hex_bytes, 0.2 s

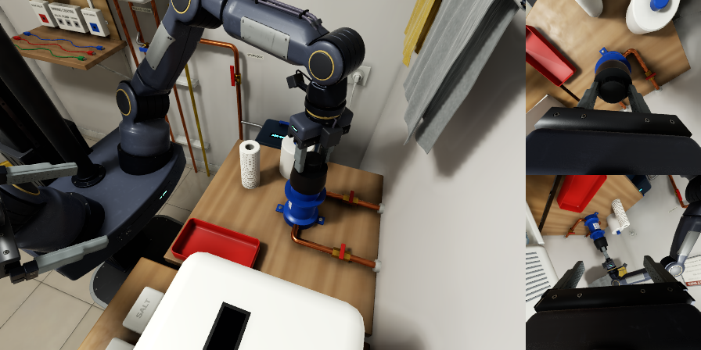R -242 304 209, 66 43 62, -53 -32 79, 110. L 112 406 399, 0 100 0, 89 0 45, 54. Camera 615, 1 75 66, 100 -2 0

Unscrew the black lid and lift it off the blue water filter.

800800800800800800000804805808804801D2A827
